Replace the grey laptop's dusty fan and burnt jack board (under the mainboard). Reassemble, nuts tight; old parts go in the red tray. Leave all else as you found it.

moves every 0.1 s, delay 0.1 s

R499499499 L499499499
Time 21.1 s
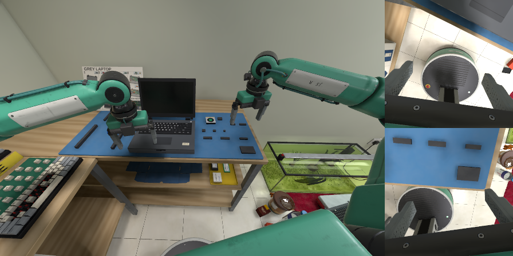C542 R558585353500600499598500522110e637543307 L451591327499600500597501522110e369548286

B503501500
B511504500
B523508500
B533512500
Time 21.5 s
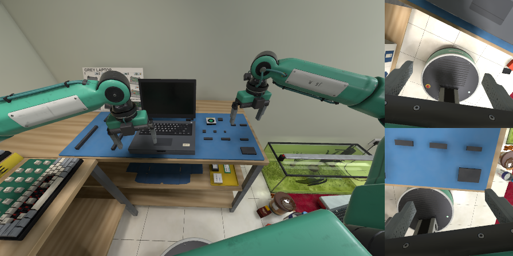C542 R557585354500600500598500522110e636544308 L450590328499600500597501522110e369548286

B542515500
R499499499 L499500499 B548517500
B552518500
B554519501
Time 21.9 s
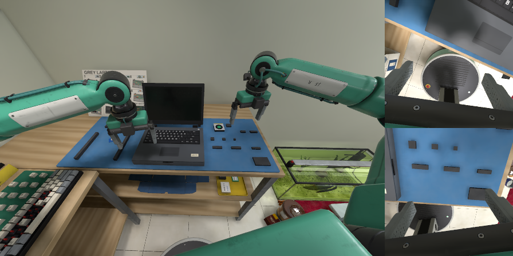C542 R557585354500600499598500522110e638543305 L451591328499600500597501522110e370548284

B553519501
B549518500
B544516500
B536513500
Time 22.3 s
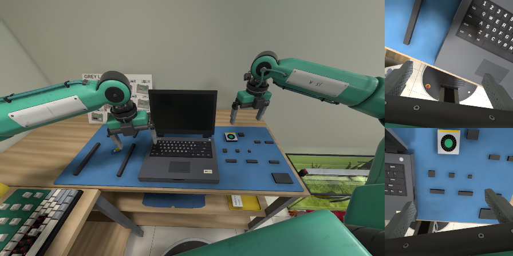C542 R558585353500600499598500522110e639543305 L451591327499600500597501522110e371548283

B526509500
B515505500
hold
hold
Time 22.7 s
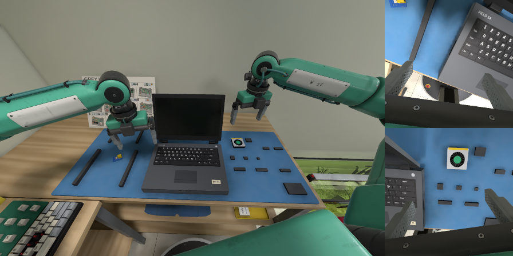C542 R558585353500600499598500522110e638543306 L451591327499600500597501522110e369548285

hold
hold
hold
hold
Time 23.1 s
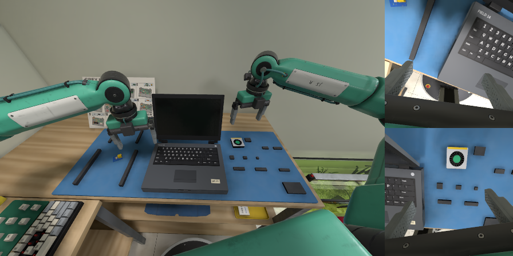C542 R558585353500600499598500522110e637543307 L451591327499600500597501522110e369548286

hold
R498505495500515500460 L487508503500514500460
R497513492500530500500 L473519510500529500460
R495518489500540500500 L462526514500539499460
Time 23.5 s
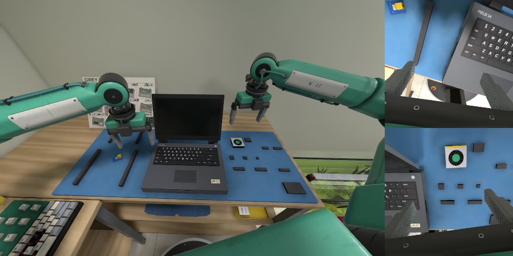C542 R557587352500600499600500506098e636544308 L447593329499600500600501508094e367549285

R494520487500546500500e502503499 L459528515501544499460e482519478
R495521487500548500500e501502499 L458530515501546500460e483516480
R496520487500549500500e500503500 L458530515501547500460e485516483
R496521487500549500500e501505500 L458530516501547500460e488515483
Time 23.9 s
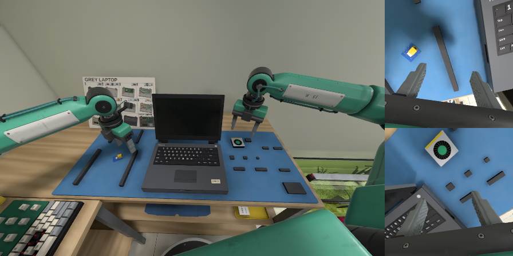C542 R555596347500600499581500441070e638545307 L430606336500600500583500445070e360558277

R495521487500549500500e500505501 L459528515501544500463e490513484
R495521487500549500500e500505501 L465523512501530500500e494510488
R496521487500549500500e500504501 L473517509501514501500
R497520488500549500500 L486509505500505501500
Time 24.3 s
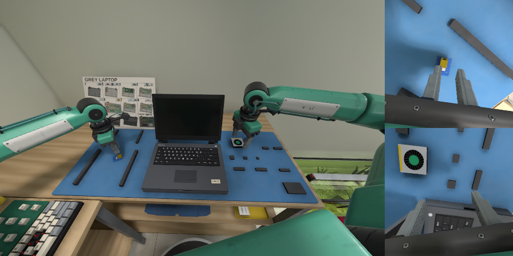C542 R553606342500600499520499402070e639548306 L413618342500600500543500410023e355563270

R497519490500549500500
R498518493501549500500
R499516497501549500500 L500499499
R500513500500549500500e500503502
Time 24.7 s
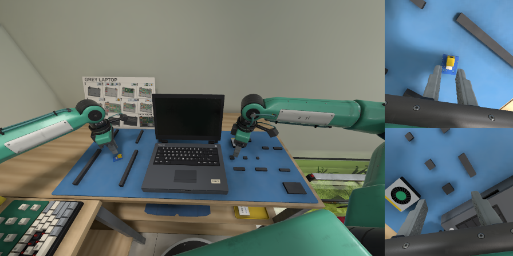C542 R552615339500600500448500415070e639550307 L411619343500600500541500409023e355564269

R502511503500548500500e499501502
R503509506500548500500e500500501
R505507509500549500500
R506504513500549500500
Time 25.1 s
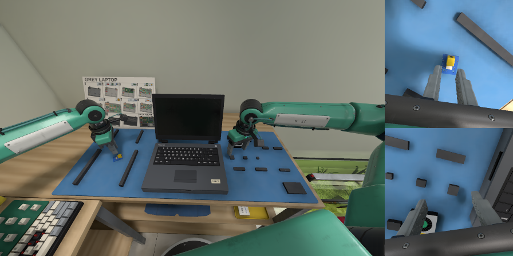C542 R553620341500600499404500472070e638551307 L411619343500600500541500409023e355564269

R507503516501549500500
R508502519501549500500e500500501
R510500521500549500500e497498503 L500499499
R510499522500548500500e496499504
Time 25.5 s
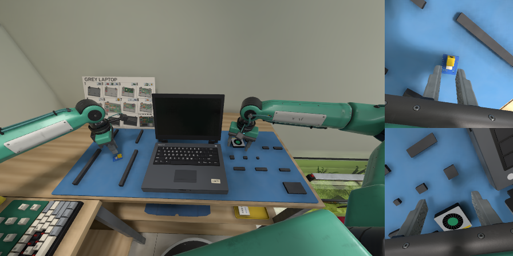C542 R557621349500600500411500545070e638552307 L411619343500600500541500409023e354564269

R509499523500548500500e497500504
R510498523500549500500e497500504
R510498521501547500500e495499505
R508499517501539500500
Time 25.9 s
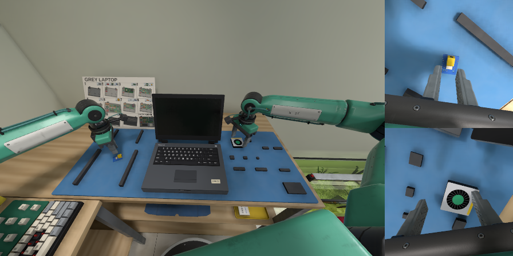C542 R561621359500600499465501594070e638552308 L411619343500600500541500409023e354564269

R505499513500529500500
R503499507500516500500
hold
R500499499
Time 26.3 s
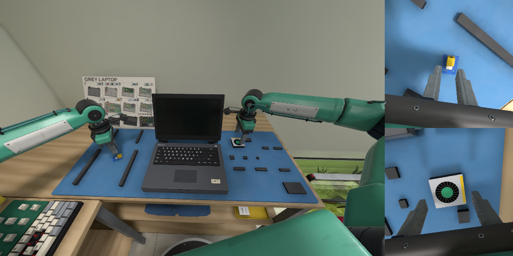C542 R563621364500600500500500600070e637552309 L411619343500600500541500409023e354564269

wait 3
R499498498
L500498498
hold
hold
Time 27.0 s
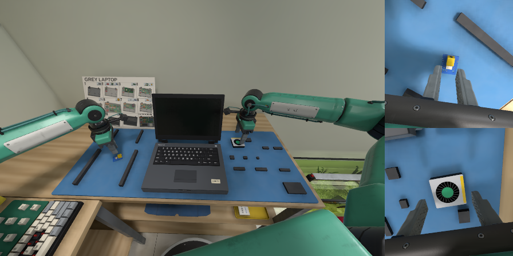C542 R563621364500600500500500600070e637552309 L411619343500600500541500409023e354564269

hold
R501508499 L500510499501499500500
R501517498 L500519498
R501517498 L500520497500499500500
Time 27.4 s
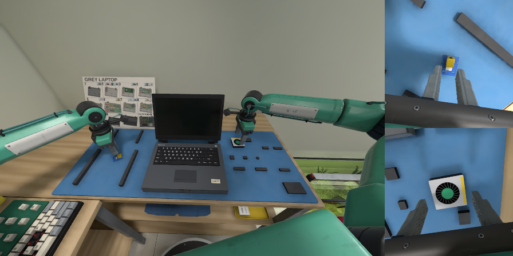C542 R563623364500600500500500600070e637552309 L411622343500600500542501409023e354565269

R500513499 L500515498
R500511499 L500512499
R500509499500500500460 L500511498500500499477
R500505499500500500460 L500506498
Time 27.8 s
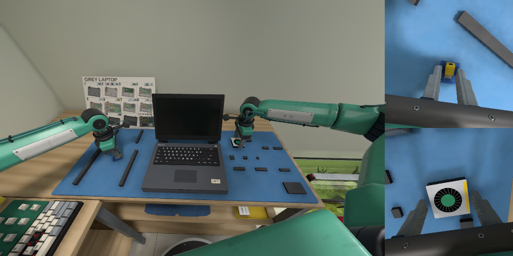C542 R564630363500600500500500600067e637555309 L411629342500600500543500409021e354568268

R500502499500500500460 L499502499
R500502499500500500490
R500502499500500500490
R500502499500500500490
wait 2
R500500499 L499500499
R500492499 L499492499
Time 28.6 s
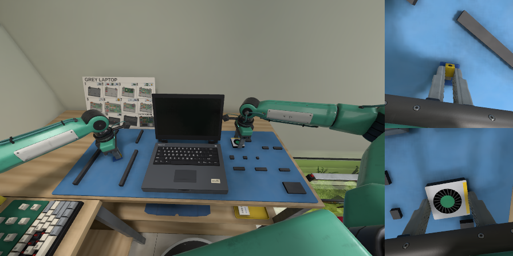C542 R563630364500600500500500600059e636555310 L411629343501600500543500410013e354569268

R500482499 L500481500
R500477499e500490499 L502471500e501486503
R500479498 L505470502500501501500
R500485499 L512478509500506501500
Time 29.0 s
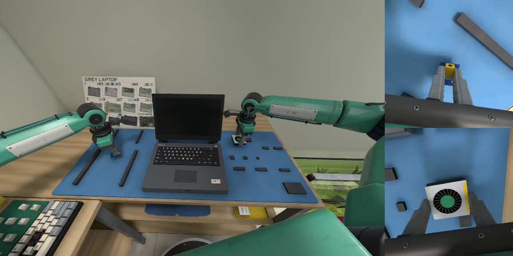C542 R564623364500600500500500600059e637553309 L411621343500600500543500410013e354566268

R500491499 L520488516500513500500
R499494499 L530495523500518500500
R499494499 L536498527500521500500
R499496498500498500500 L538500528501521500500e532499537
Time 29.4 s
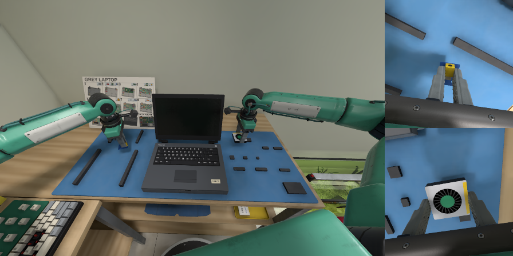C542 R563620363500600500500500600059e637551308 L422616351500600500522500403013e360564277

R499498498500496500500e497500503 L535503526501519500500e531499532
R498500498500496500500 L528511521501513500500
R497502497501496500500 L520520515501507500500
R498505497500495500500 L511523508
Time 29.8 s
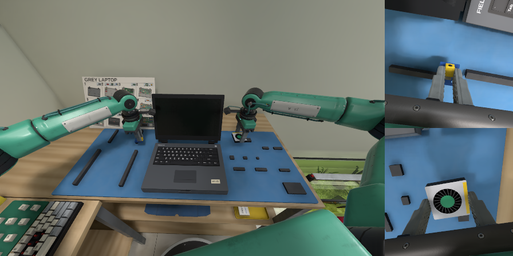C542 R563620363500600500495500600059e637551309 L435620362500600500498500400013e373564291

R498504498500495500500 L505519504
R497507497500494500500 L502516501
R496511496500492500500 L501513499
R496515497500492500500 L500507499
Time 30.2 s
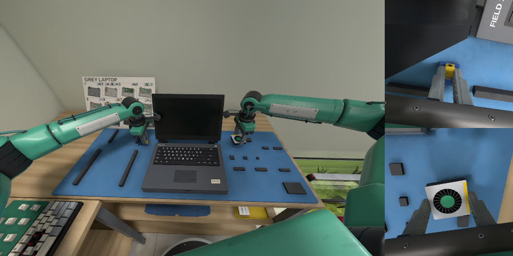C542 R562623362500600500485500599059e637552309 L438628364499600500497500400013e377569294

R497516498501494500500
R498515498501497500500
R499513498
R499507499
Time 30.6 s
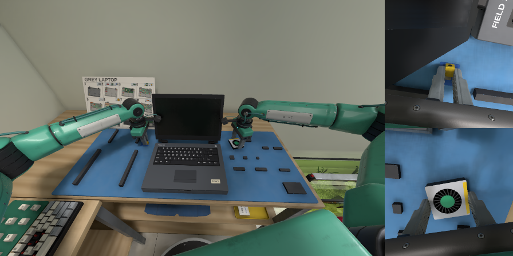C542 R561630362500600500478500598059e636555310 L438629364499600500497500400013e377570294

R500504499500500500500
hold
hold
R500504499500500500511 L499501499500500500510
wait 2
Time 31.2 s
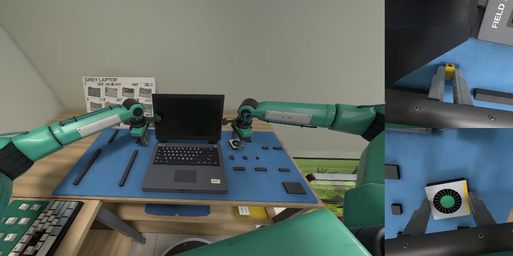C542 R561630362500600500478500598065e636555311 L438630364500600500497500400019e377570294

L500498499
hold
hold
R499492499 L499492499
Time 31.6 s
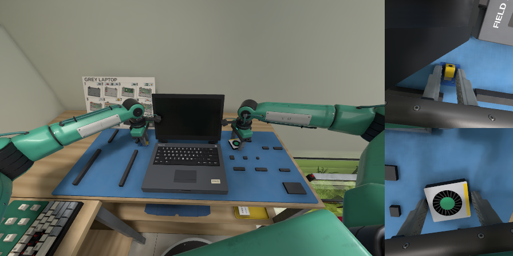C542 R561631361500600500478500598070e636555310 L438630364499600500497500400023e377570294

R499479499 L499480499
R500469499e501488498 L500472498
R500466498 L500470498
R498472496499496500460 L500475496499498499505e500487501
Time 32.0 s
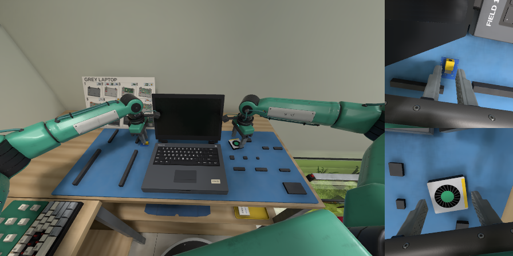C542 R561624361500600500478500598070e636553309 L438623364500600500497500400023e377567293

R496482494498488501460 L501483493497494497500
R496491493498481502460 L502491490496489496500
R496495493498477503479 L504494487495485495500
R496496492498475504500 L506495482492480493500
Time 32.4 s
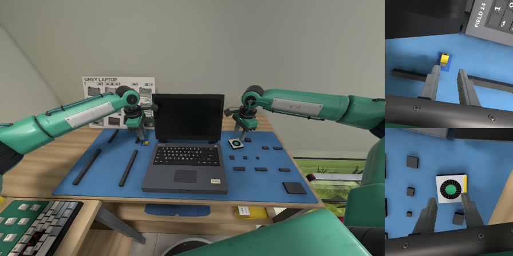C542 R560615360498600498462501593030e637550308 L439615361503600497506497400028e375563293

R495497492498474504500 L508495476490474491500
R494498490499470505500 L509495472489469490500
R492497487500462508500e502501497 L509494471488467489500e483509482
R492497485501455510500e504501496 L510493471487466488500e481508480
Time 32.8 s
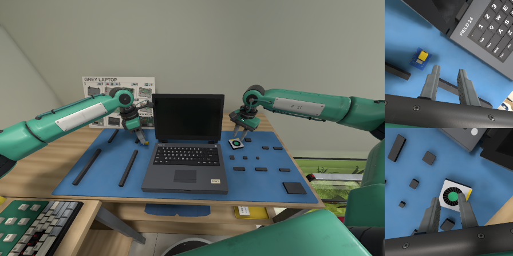C542 R558614356493600493428500570028e638552307 L442613352519598488541481411028e371566288

R491497484502453512500e504504496 L511493471487466488500e481508479
R491498484504452513500e504506495 L511494472488467489500
R491498485506452513500 L510493474488468489500
R491497485508453514500 L509493477489470489500
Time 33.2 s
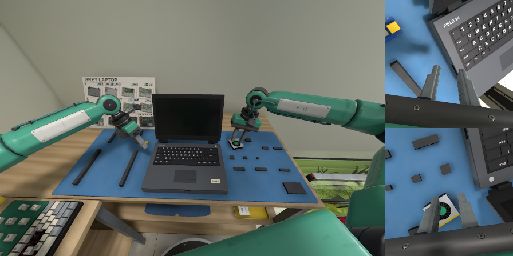C542 R554614350482598488402483507028e640553305 L447611340542590487574458447028e362570278

R491497485509454515500 L507496481491475491500
R491497486512455515500 L505498485492480492500
R491497486514455515500 L505501488493482493500
R491497486516455515500e507503490 L504508491495486495500
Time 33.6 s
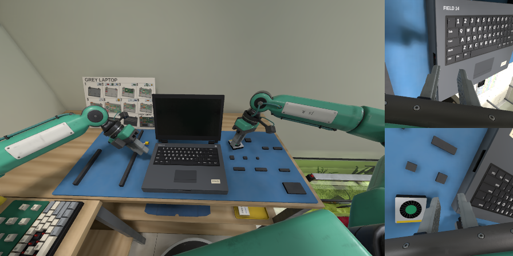C542 R550613344471595485427468440028e643557301 L451609332558582494580442485028e355573268

R491497485518456515500e508503489 L503517493
R491497486519457515500e507504489 L502516495
R492497486521458514500e507504489 L501508497
R492497487523459514500e507503488
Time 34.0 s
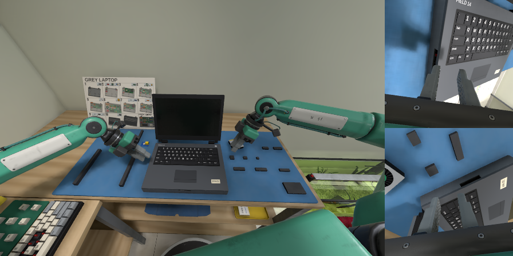C542 R546612338459590486489480403028e647558296 L452615329562579498579438498028e353576264

R491497486525459513500 L500499499
R491497486527460512500
R492497487527462511500
R493497489526467509500
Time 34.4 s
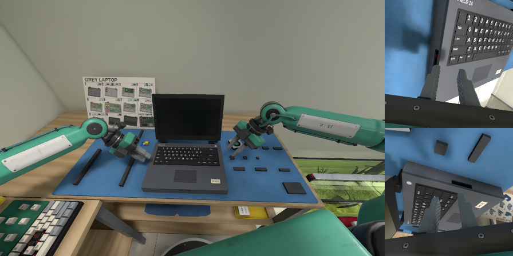C542 R542611333449586491548520415028e650560290 L452615329562579498579438497028e353576264

R494498491523473507500
R495499492520476505500
R495500493520477504500
R496501494520478504500
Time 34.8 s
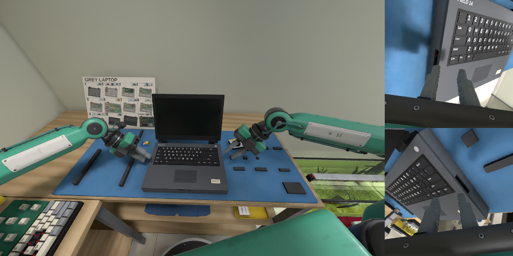C542 R540611329443582497574550456028e652561286 L452615329562579498579438497028e353576264

R496502494520479504500
R496507494516485503500
R496516494507493501500
R497517495
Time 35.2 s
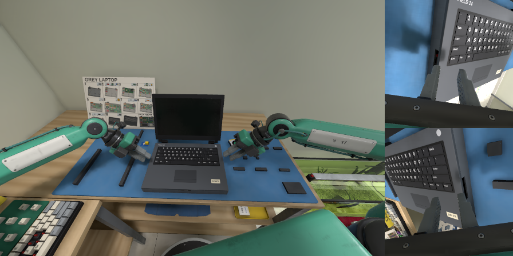C542 R538612327438579502579562495028e654561282 L452615329562579498579438497028e353576264

R498509498
hold
hold
R498509499501500499500 L502512500501500501500
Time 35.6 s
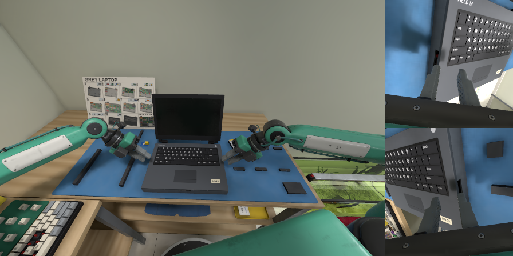C542 R537617326438579502579562497028e653562283 L452615329562579498579438497028e353576264

R495518499 L504523500
R492516499 L507520500501499500500e504507504
R491509500500501500500e494500513 L509511499e504503505
R491506499 L510506498
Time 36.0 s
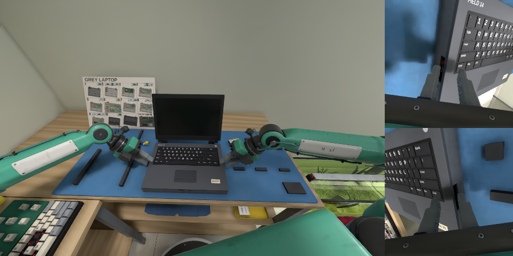C542 R535623326439579502579561497028e652564286 L454623329561579499579439497028e354579265

R491504499501500500500 L509505498
R494503499504500499500 L505502499504500500500
R497501499506500500500 L503501500506500500500
R500499499501500501500 L500499500501500499500
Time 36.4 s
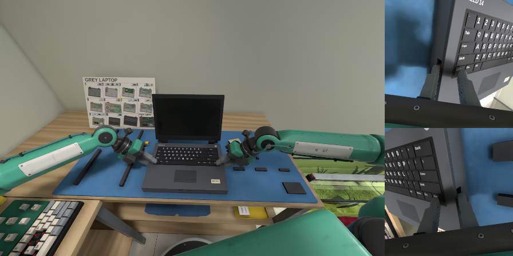C542 R533625326440580505580560498029e650564290 L457625329560580501580440496029e355580266

R503497500495500501500 L497497500496500499500
R500496500 L500496500496500499500
R496496498 L503496499
R496496498 L503497498
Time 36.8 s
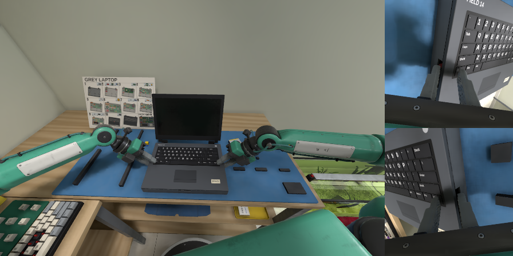C542 R533624326440580503580561497028e650564289 L457624329561579500579439497028e355579266

L503496498
R497496498
hold
R497498499
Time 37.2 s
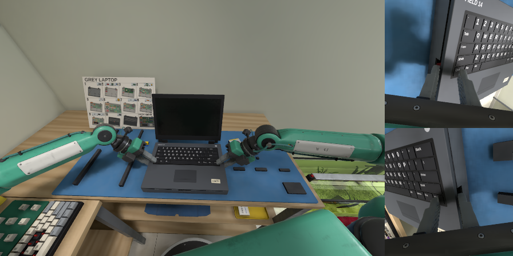C542 R533623326440580503580560497029e650564289 L457623329560580500580440497029e355579267

hold
R497497499 L502497499
R497487499 L502488498
R495478499 L500479498
R489478498 L494478498
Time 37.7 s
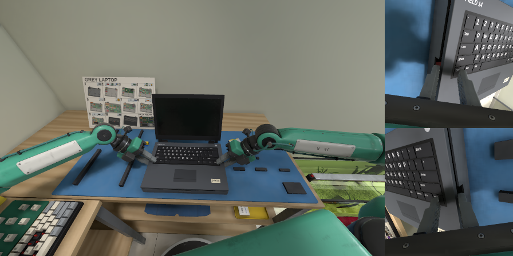C542 R533621326440580503580560497029e650563289 L457621329560580500580440497029e355578266

R481484498 L486483499
R470491499 L475491499e491492486
R460495499e474501541 L465497499
R453497499e467499547 L458499499
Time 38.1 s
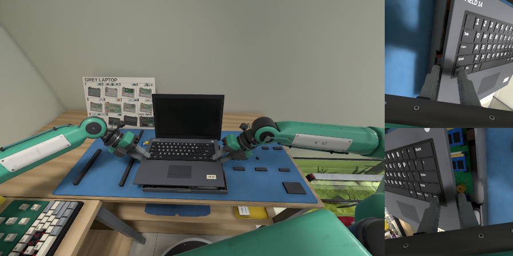C542 R526615326440580503580560496029e646563296 L450614329560580500580440497029e352574263

R450498499500499502500 L455498498
R449498498 L454499498
R449498498 L454499498
R449498498500500501500 L454499499
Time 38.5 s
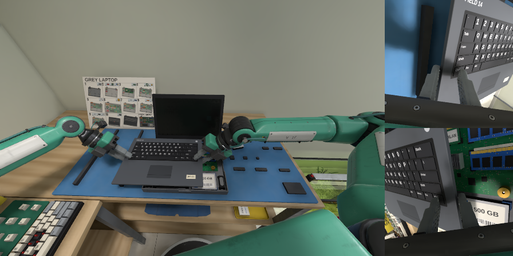C542 R506615326440580502580560497029e631563316 L430615329561580499580439497029e347573251

R449498498e450503536 L454499499
R449498499e449502532 L454499499
R449498499e447503528 L454498498
R449498499e447505524 L454499498499501499500
